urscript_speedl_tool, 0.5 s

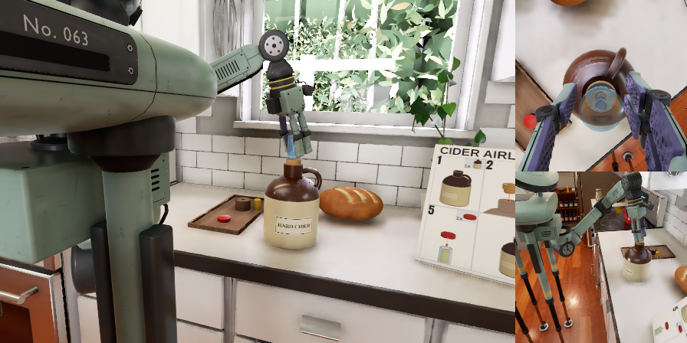R 99 89 795, 27 95 15, 50 0 -86, 51. Base. Camera 338, 1 19 98, 100 -3 0

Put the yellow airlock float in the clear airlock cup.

speedl(in_tool([-0.062, -0.096, -0.114, 0.00, 0.23, 0.02]), a=5)
rq_move(147)
set_base([0.000, 0.000, 0.000])
